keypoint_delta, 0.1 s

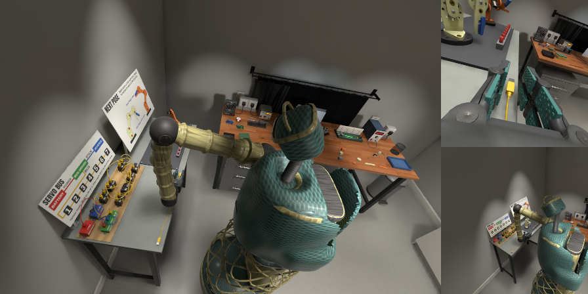R -99 1110 836, 12 26 96, 99 0 -12, 27. Base. Camera 1140, 10 70 71, 99 -15 0

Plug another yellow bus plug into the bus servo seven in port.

R500503501500500499500500499 B500500500
